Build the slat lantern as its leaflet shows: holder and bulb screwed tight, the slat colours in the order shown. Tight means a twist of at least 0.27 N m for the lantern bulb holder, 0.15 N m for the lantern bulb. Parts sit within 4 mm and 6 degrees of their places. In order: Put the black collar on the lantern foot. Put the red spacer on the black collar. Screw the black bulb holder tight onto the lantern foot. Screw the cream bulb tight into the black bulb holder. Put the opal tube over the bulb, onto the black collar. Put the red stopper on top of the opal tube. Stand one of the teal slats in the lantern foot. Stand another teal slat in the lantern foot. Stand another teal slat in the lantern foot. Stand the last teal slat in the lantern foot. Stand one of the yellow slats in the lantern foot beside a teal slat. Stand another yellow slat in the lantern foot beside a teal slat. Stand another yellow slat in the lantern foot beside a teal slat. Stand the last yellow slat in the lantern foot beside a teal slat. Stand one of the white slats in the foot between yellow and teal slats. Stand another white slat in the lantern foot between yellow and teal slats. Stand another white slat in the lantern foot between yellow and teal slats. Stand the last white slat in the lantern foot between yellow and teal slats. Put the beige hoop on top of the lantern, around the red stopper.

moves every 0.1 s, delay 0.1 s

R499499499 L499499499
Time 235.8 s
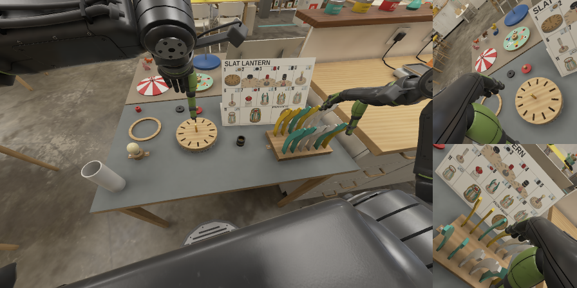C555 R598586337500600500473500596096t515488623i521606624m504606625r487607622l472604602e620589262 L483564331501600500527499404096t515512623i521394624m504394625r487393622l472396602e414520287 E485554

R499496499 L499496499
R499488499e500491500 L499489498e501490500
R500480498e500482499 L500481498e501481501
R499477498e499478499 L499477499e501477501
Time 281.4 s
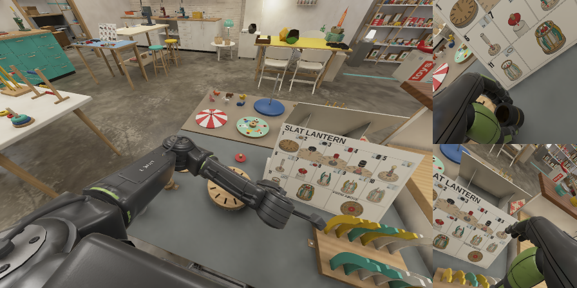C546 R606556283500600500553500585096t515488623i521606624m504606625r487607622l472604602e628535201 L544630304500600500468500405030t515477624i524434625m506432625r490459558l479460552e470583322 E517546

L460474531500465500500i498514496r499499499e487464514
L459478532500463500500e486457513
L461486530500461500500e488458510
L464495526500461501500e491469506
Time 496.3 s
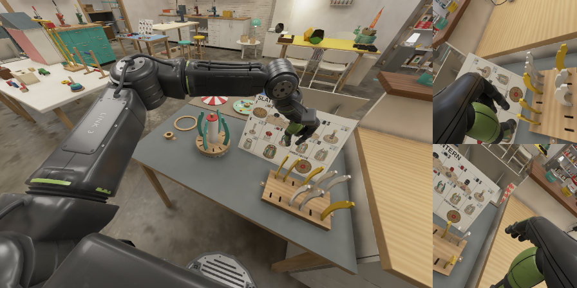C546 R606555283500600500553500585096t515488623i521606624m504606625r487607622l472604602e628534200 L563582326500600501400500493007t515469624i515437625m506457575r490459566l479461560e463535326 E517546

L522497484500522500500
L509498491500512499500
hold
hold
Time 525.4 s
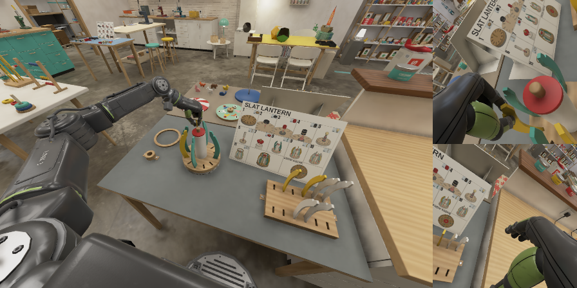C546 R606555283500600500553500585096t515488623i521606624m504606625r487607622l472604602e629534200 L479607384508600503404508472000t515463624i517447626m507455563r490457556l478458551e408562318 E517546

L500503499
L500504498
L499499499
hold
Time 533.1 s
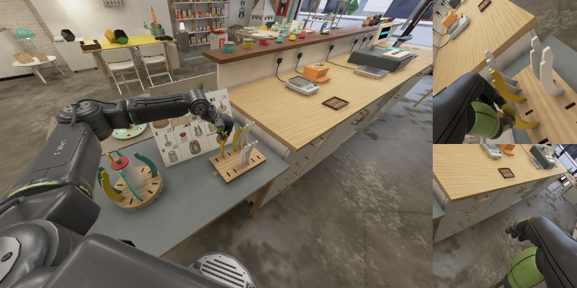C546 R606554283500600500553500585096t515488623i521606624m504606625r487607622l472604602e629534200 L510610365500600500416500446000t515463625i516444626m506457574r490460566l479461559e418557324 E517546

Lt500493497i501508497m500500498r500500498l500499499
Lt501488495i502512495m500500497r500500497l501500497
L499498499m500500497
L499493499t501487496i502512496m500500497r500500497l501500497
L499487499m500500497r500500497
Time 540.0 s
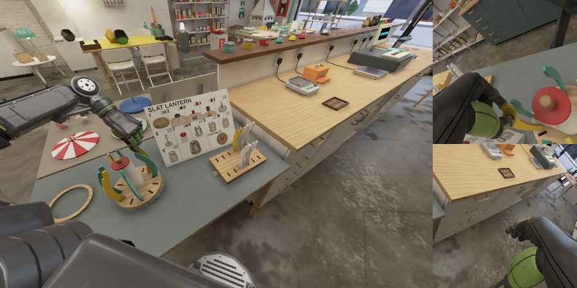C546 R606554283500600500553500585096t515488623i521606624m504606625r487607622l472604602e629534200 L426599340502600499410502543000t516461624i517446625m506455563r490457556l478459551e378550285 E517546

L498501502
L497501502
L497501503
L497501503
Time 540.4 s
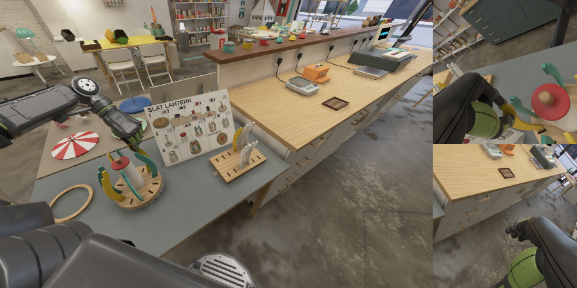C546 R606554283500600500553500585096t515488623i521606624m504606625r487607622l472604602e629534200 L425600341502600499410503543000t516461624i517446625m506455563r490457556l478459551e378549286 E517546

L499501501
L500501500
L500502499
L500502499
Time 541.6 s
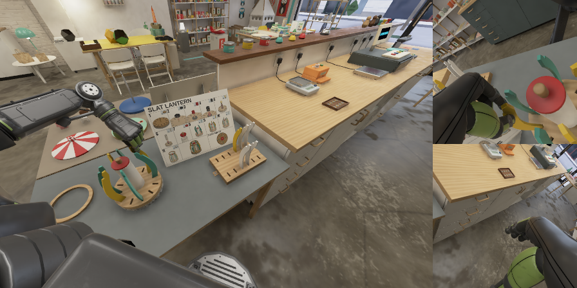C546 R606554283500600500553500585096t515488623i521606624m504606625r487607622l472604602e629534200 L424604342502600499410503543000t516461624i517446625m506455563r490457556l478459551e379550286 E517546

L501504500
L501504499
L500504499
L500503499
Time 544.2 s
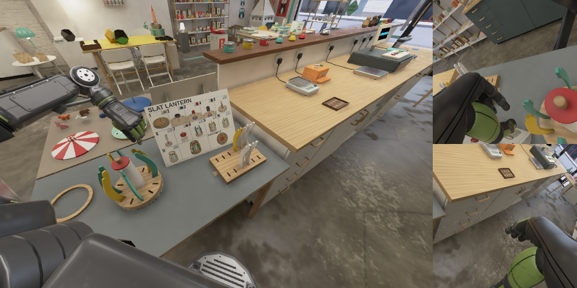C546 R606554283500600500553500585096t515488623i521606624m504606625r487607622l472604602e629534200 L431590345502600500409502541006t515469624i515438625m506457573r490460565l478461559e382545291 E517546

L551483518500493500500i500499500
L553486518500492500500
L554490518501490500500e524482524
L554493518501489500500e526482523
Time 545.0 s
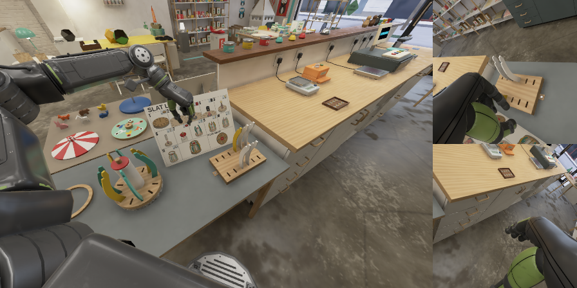C546 R606554283500600500553500585096t515488623i521606624m504606625r487607622l472604602e629534200 L478583360500600500401501512007t515469624i516437625m506456574r490460566l479461560e405532312 E517546

L554506517501482499500e536487518
L553508517501481499500e538489517
L553511517501479500500e540495517
L553513517501477500500e544494515
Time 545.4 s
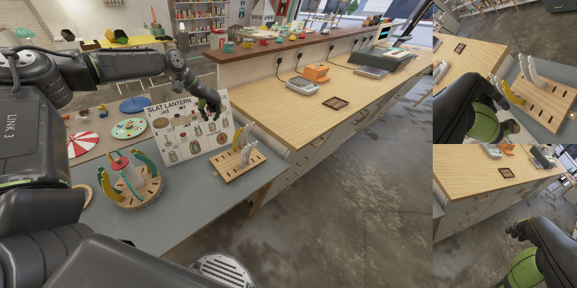C546 R606554283500600500553500585096t515488623i521606624m504606625r487607622l472604602e629534200 L499586366500600500401500489007t515469624i516437625m506456574r490460566l479461560e417528318 E517546

L550515517501476499500e548490511
L544516516501476499500e547493508
L532513512501481500500e535500506
L519509507501488500500e522503504
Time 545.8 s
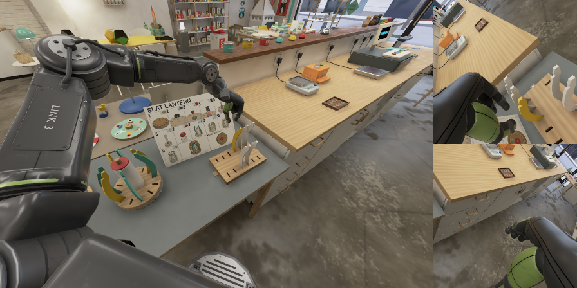C546 R606555283500600500553500585096t515488623i521606624m504606625r487607622l472604602e628534200 L521593373499600499410499456007t515469624i516437625m506456574r490460566l479461560e437525323 E517546

L507504504501494499500e510502502
L500501501e503502501
L498499500501499500500
hold
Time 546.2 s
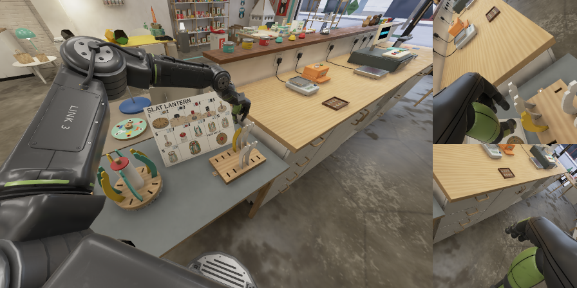C546 R606555283500600500553500585096t515488623i521606624m504606625r487607622l472604602e628534200 L526596375500600500416500446007t515469624i516437625m506456574r490460566l479461560e442526324 E517546

hold
hold
hold
hold
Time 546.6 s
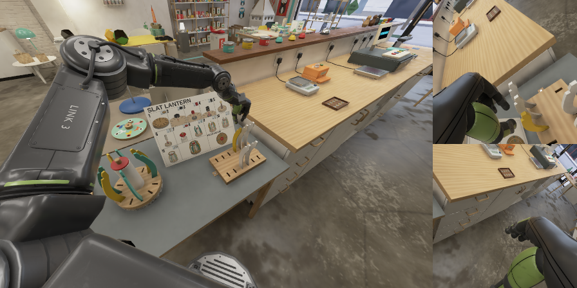C546 R606555283500600500553500585096t515488623i521606624m504606625r487607622l472604602e628534200 L526596375499600500416500446007t515469624i516437625m506456574r490460566l479461560e443526324 E517546

L497499499
hold
L498499500
hold
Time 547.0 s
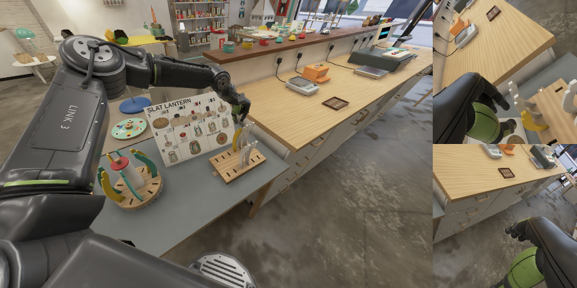C546 R606555283500600500553500585096t515488623i521606624m504606625r487607622l472604602e628534200 L526596375499600501416500446007t515469624i516437625m506456574r490460566l479461560e442526324 E517546

hold
L499504497
L500509496500501499500
L500515497
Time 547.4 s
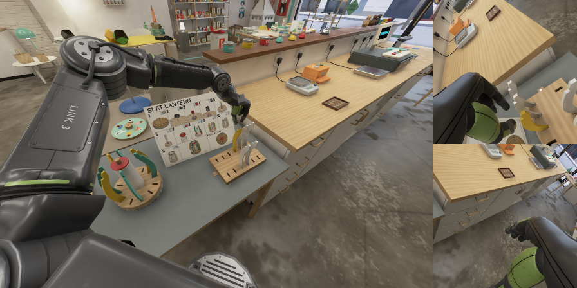C546 R606555283500600500553500585096t515488623i521606624m504606625r487607622l472604602e628534200 L526598375499600501416500446007t515469624i516437625m506456574r490460566l479461560e442526325 E517546

L499520498
L499523498e501518506
L499523498
L498517499
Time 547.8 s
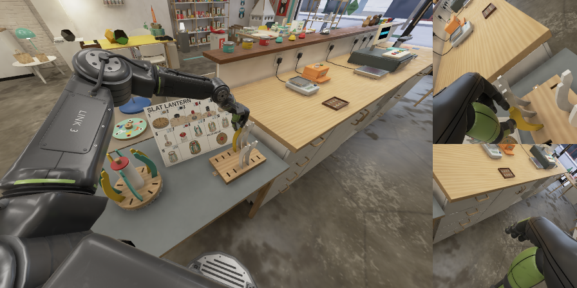C546 R606555283500600500553500585096t515488623i521606624m504606625r487607622l472604602e628534200 L526607374500600500416500446007t515469624i516437625m506456574r490460566l479461560e442531326 E517546

L498510500t500495500i500505500
L499505499
Li500505500
Lt500496500i501505500
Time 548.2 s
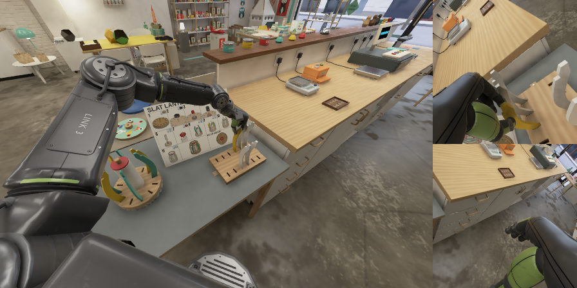C546 R606554283500600500553500585096t515488623i521606624m504606625r487607622l472604602e628534200 L526611374500600500416500446000t515464624i516442626m506456574r490460566l479461560e443535327 E517546

Lt500496500i501505500
Lt500496500i501506500
Lt500498499i500503499
Lt501494498i501507497m500500499r500500499l500500499
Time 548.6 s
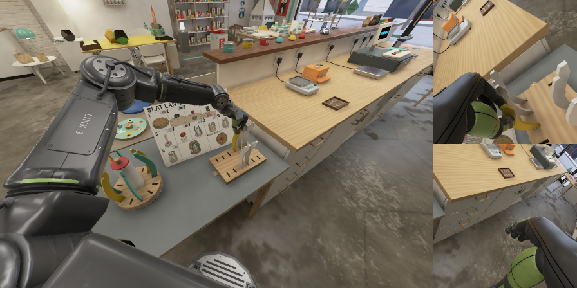C546 R606554283500600500553500585096t515488623i521606624m504606625r487607622l472604602e628534200 L526611374500600500416500446000t515463625i516445627m506456574r490460566l479461560e443534327 E517546

Lt501489496i502511495m500500497r500500497l501500497
L498498500t502486495i502509495
L499493499t502483494i502511495m500500497r500500497
L499486499t501485495i502513495m500500497r500500497l501500497
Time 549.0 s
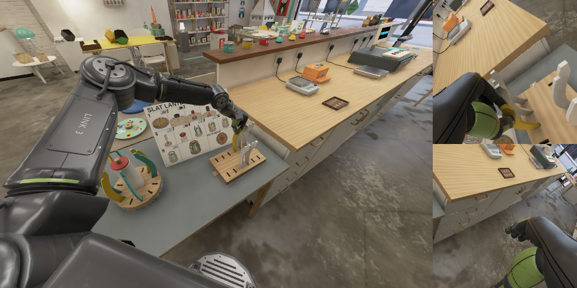C546 R606555283500600500553500585096t515488623i521606624m504606625r487607622l472604602e628534200 L526611374500600500416500446000t515462624i517446625m506456572r490460563l479461557e443534327 E517546

L498477497499502500500t501487496m500500497
L495472495499506500500i502515495m500500497r500500497
L489472487500516500500m500500497r500500497l500500498e481501498
L483476477500528500500e474508498
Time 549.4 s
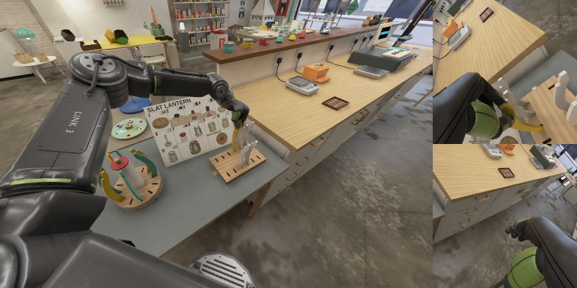C546 R606555283500600500553500585096t515488623i521606624m504606625r487607622l472604602e628534200 L525601373500600500412500452000t514461624i516446626m506456568r490460560l480461555e440533326 E517546

L477481469500537500500m500500497r500499498l500499498e470517498
L474486464500543500500e475520499
L472490462499546500500e482518499
L472492461499546500500m500499498r499499499l500499499e488514499
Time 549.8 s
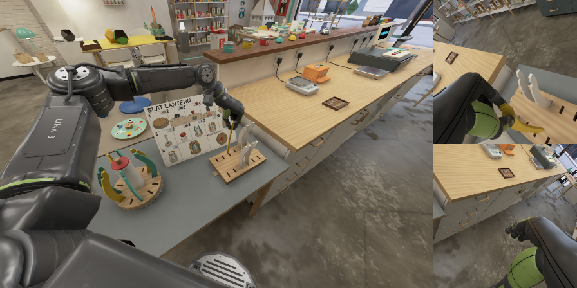C546 R606555283500600500553500585096t515488623i521606624m504606625r487607622l472604602e629534200 L514593358501600500401500516000t514461624i516446626m506456565r491459558l479460552e426540325 E517546

L471495462499546501500e493510499
L470497461499546501500e497507500
L470498462499545500500r500499499l500499499e498504500
L469500462499546501500
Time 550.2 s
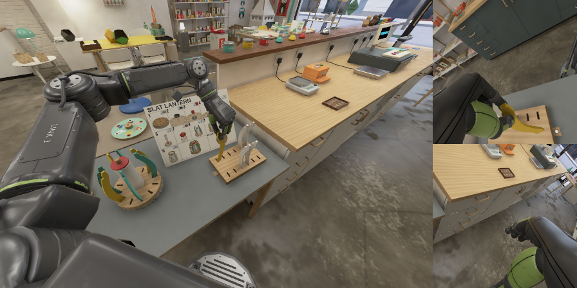C546 R606554283500600500553500585096t515488623i521606624m504606625r487607622l472604602e628534200 L503591344501600500427501568000t514461624i516446626m506455563r490459557l479459552e423542325 E517546

L468500463500546501500
L467501464500546501500e499501500
L467499466499545501500e498498499
L467498468499545501500e498498499
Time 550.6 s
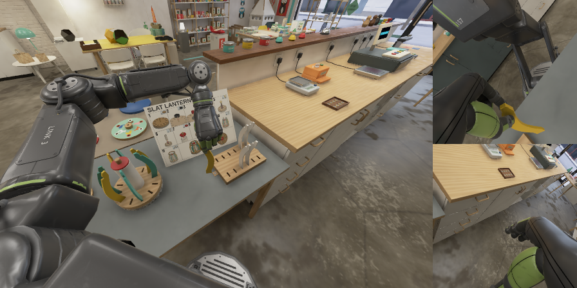C546 R606554283500600500553500585096t515488623i521606624m504606625r487607622l472604602e629534200 L489591329501600500487500599000t514461624i516446626m506455563r490458556l478458551e422543324 E517546

L467497469500545501500e496498498
L469496472500543501500e496487496
L476496479500534501500e498478495
L483496486500523501500e500478495
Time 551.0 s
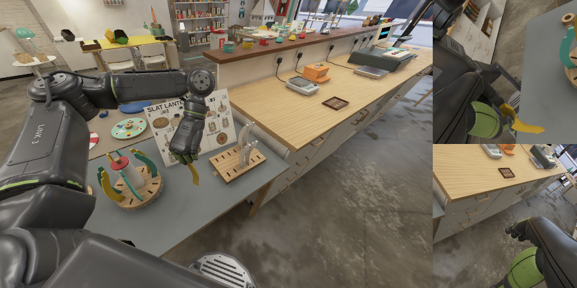C546 R606554283500600500553500585096t515488623i521606624m504606625r487607622l472604602e629534200 L476589317501600500549500587000t514461624i516446626m506455563r490458556l478458551e419540323 E517546

L491498493500512501500e501487497
L497499497e501495499
L499499499
hold
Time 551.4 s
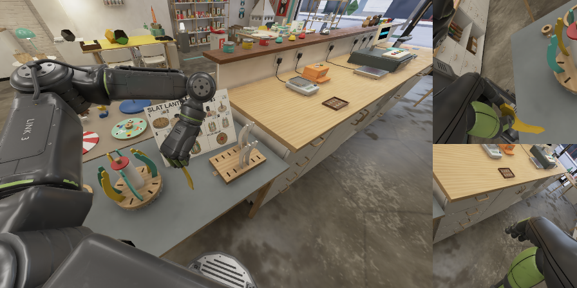C546 R606555283500600500553500585096t515488623i521606624m504606625r487607622l472604602e629534200 L473589315500600499561500579000t514461624i516446626m506455563r490458556l478458551e419534321 E517546

Lt503487496r500499499 B500501501
B500507511
B501518528
B501529544
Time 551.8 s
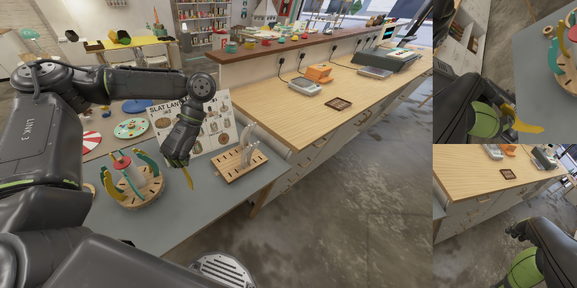C546 R606555283500600500553500585096t515488623i521606624m504606625r487607622l472604602e627534199 L473588315499600500561501579000t515461624i516446626m506455563r490457556l478458551e419534323 E517546

B500534551
B500532547
B501523534
B500510515
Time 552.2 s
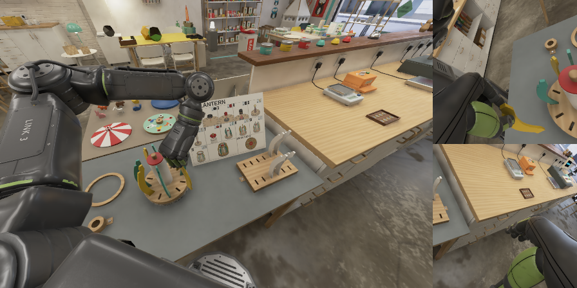C547 R606554283501600500553500585096t515488623i521606624m504606625r487607622l472604602e631533197 L473589314501600499561500579000t515461624i516446626m506455563r490457556l478458551e423534320 E517546

hold
hold
hold
hold
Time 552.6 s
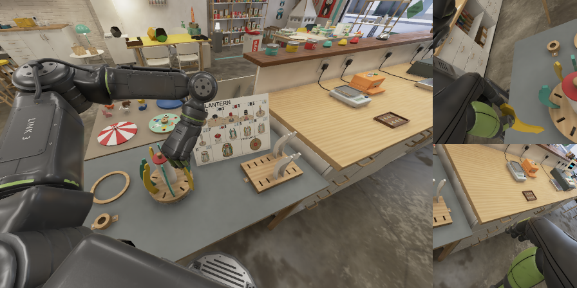C546 R606555283499600501553500585096t515488623i521606624m504606625r487607622l472604602e627535201 L473588314500600500561500579000t515461624i516446626m506455563r490457556l478458551e418534322 E517546

hold
hold
hold
hold
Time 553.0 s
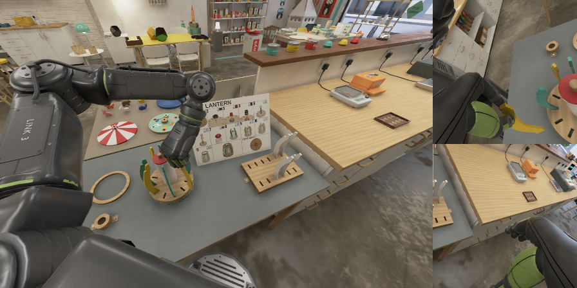C546 R606554283501600500553500585096t515488623i521606624m504606625r487607622l472604602e629534200 L473589314500600499561501579000t515461624i516446626m506455563r490457556l478458551e420534321 E517546

hold
L496502502499499501500
L490506507498497502500e496498498
L484511511497496502500e495498497
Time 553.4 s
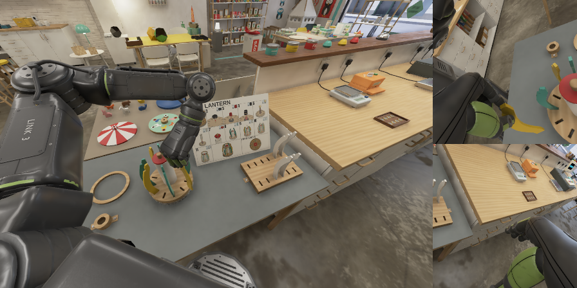C546 R606555283500600500553500585096t515488623i521606624m504606625r487607622l472604602e628534200 L472590315499600498560502580000t515461624i516446626m506455563r490457556l478458551e418535321 E517546

L480515512497496502500e492503497
L479517510498498501500e489504496
L481516506e490500495
L486511503500500500500e493500496
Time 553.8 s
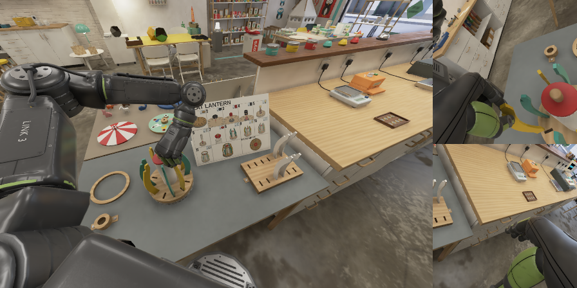C546 R606555283500600500553500585096t515488623i521606624m504606625r487607622l472604602e629534200 L464596320497600494557507582000t515461624i516446626m506455563r490457556l478458551e415535320 E517546

L492506500
L496502499
hold
hold
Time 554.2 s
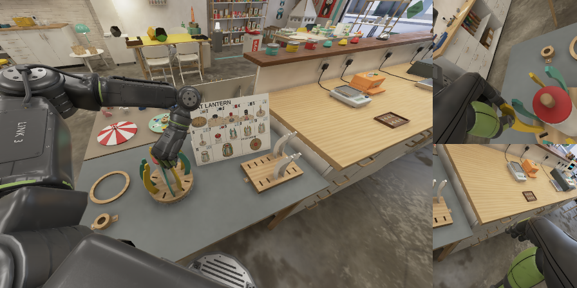C546 R606554283500600500553500585096t515488623i521606624m504606625r487607622l472604602e629534200 L461599321497600494556507582000t515461624i516446626m506455563r490457556l478458551e413535318 E517546

L500500500
hold
L501501501
L502502502
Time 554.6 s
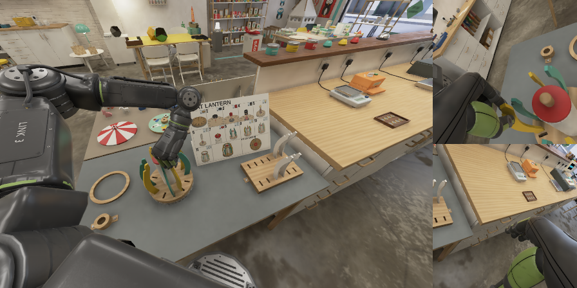C546 R606554283500600500553500585096t515488623i521606624m504606625r487607622l472604602e629534200 L462599321496600494557507582000t515461624i516446626m506455563r490457556l478458551e413535319 E517546

L502502502
L502501502
L502502501
L500502500
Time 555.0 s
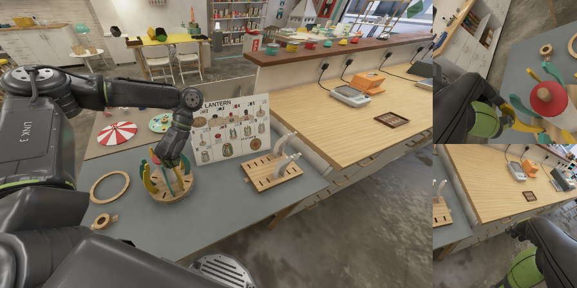C546 R606554283500600500553500585096t515488623i521606624m504606625r487607622l472604602e629534200 L463600322496600494557507582000t515461624i516446626m506455563r490457556l478458551e414536319 E517546

L499502500
L499502499
L499502499
L499502499
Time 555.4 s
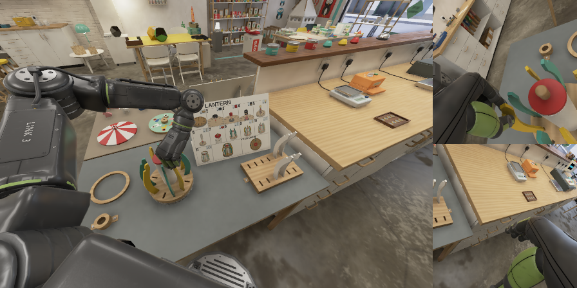C546 R606554283500600500553500585096t515488623i521606624m504606625r487607622l472604602e629534200 L463602322496600494557507582000t515461624i516446626m506455563r490457556l478458551e415537320 E517546

L499502499
L499503499
L499504499
L500504500
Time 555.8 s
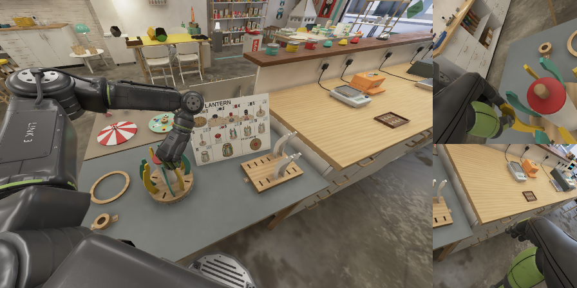C546 R606554283500600500553500585096t515488623i521606624m504606625r487607622l472604602e629534200 L463603322496600494557507582000t515461624i516446626m506455563r490457556l478458551e415537320 E517546

L500504500
L499504499
L499504499
L499504499
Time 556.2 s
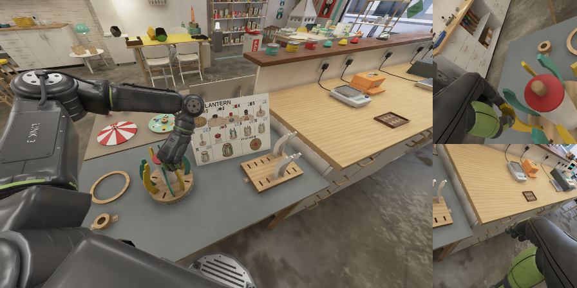C546 R606554283500600500553500585096t515488623i521606624m504606625r487607622l472604602e629534200 L463605322497600494557507582000t515461624i516446626m506455563r490457556l478458551e415538320 E517546

L499504499
L499504499
L499499499
hold
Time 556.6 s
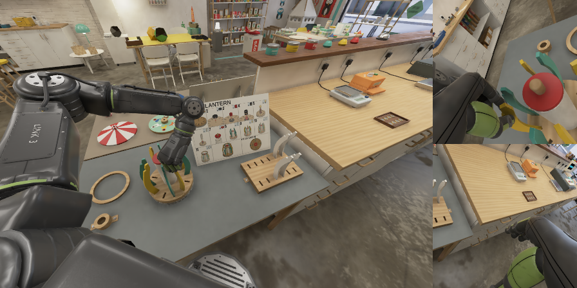C546 R606554283500600500553500585096t515488623i521606624m504606625r487607622l472604602e629534200 L463607322496600494557507582000t515461624i516446626m506455563r490457556l478458551e415539321 E517546

hold
hold
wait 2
Lt503489497i502513496
L499499500500499500500t501495499i501505499
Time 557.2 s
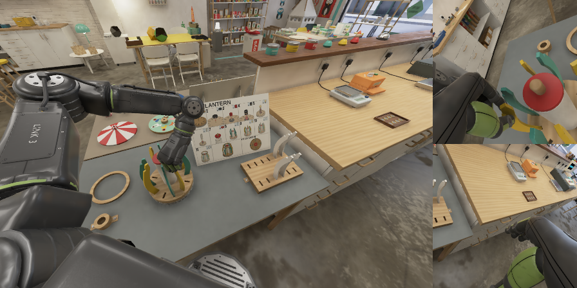C546 R606554283500600500553500585096t515488623i521606624m504606625r487607622l472604602e629534200 L463606322497600494557507582000t515461624i516446626m506455563r490457556l478458551e415539321 E517546

Lt500501500i500499500
L499500499t500502500i500497500
Lt500504500i499494500
Lt500506499i498489499m500501504r500501504l500501503
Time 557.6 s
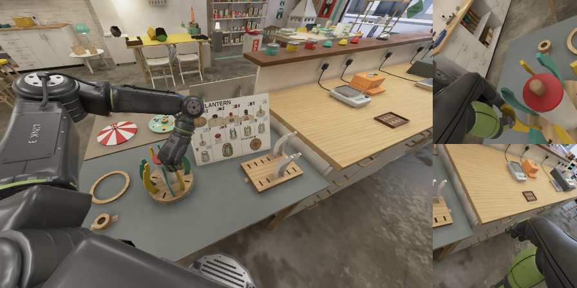C546 R606554283500600500553500585096t515488623i521606624m504606625r487607622l472604602e629534200 L463606322496600494556507583000t515464625i516446626m506455563r490457556l478458551e415539321 E517546

Lt500506499i498487498m500502507
Lt500502499i499493498m500503505r500502507l501502506
Li500499500m500500505r500501503l500501504
L499496499m500499505l500500503
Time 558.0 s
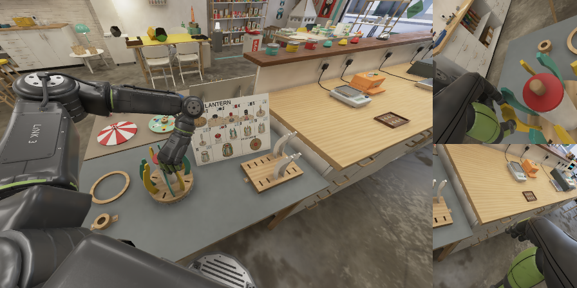C546 R606554283500600500553500585096t515488623i521606624m504606625r487607622l472604602e629534200 L463606322496600494556507583008t515470624i515436625m507457569r490459560l478460554e415539321 E517546

L499490499m500499504r500500502l500500502
L500482499
L500474499m500500501
L506471500500494500500r500500502l500500501
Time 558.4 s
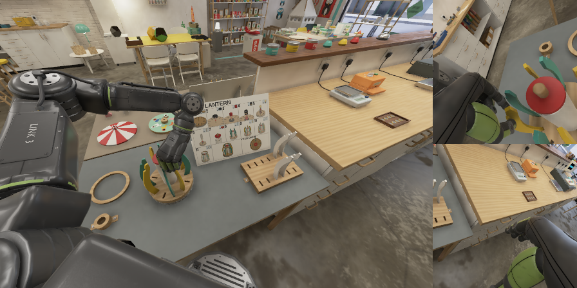C546 R606554283500600500553500585096t515488623i521606624m504606625r487607622l472604602e629534200 L463602322496600494556507583007t515469624i515438626m507457573r490459563l478460558e415538320 E517546

L516472500500485500500e506486499
L529475501501475500500r500500502e511486501
L541479503501465499500l501501501e514489503
L549483504501459499500e513491503
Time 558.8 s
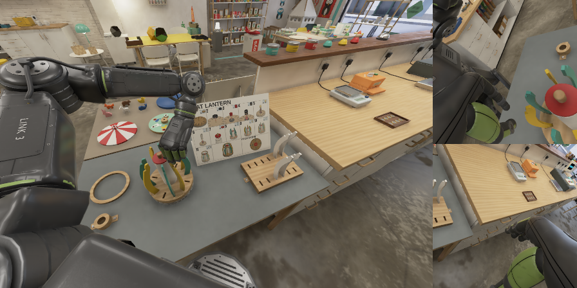C546 R606554283500600500553500585096t515488623i521606624m504606625r487607622l472604602e629534200 L470591322498600494537506593007t515469624i515438626m507457574r490459565l478460559e417532320 E517546

L554486504501457499500e514492503
L555490504501458499500e514496504
L555493505501459499500e512504506
L556496506501460499500e512509507
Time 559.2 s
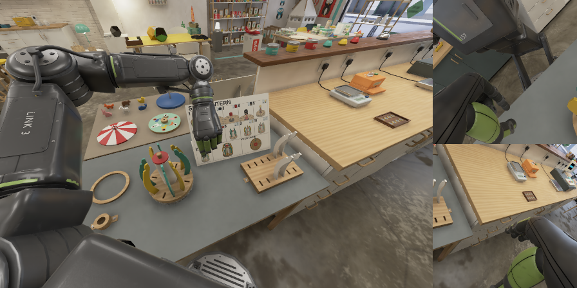C546 R606554283500600500553500585096t515488623i521606624m504606625r487607622l472604602e628534200 L493585324500600496477504597007t515469624i515438626m507457574r490459566l479461560e423529321 E517546

L556500506501461499500
L556502507501461499500
L556503507501462499500e525487502
L556506507501463499500e531480499
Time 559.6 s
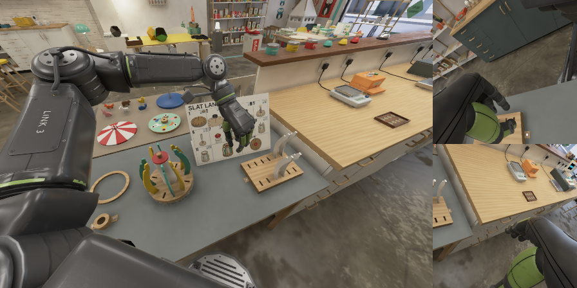C546 R606554283500600500553500585096t515488623i521606624m504606625r487607622l472604602e628534200 L518585327501600498427503568007t515469624i515438626m507457574r490459566l479461560e431529324 E517546

L556507507502464499500e539476496
L555509508502464500500e545478494
L554511508501464500500e553476489
L552513507501465499500e559477483
